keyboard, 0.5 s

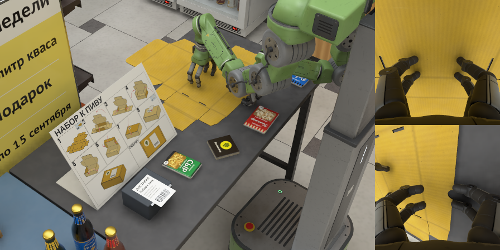R 206 1282 1483, -33 90 27, 71 43 -56, 50, tips 18 -31 131, 18 35 132, -18 35 132, -18 -31 130. L 64 1280 1591, -1 100 1, -62 1 -78, 76, tips 19 45 147, 18 -46 147, -18 -46 147, -18 46 147. Base. Camera 1298, 0 70 71, 100 0 0

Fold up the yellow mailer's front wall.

R> d1 r17 i6 j8 x17 index 0 -3 -1 middle 0 -3 -1 L> x1
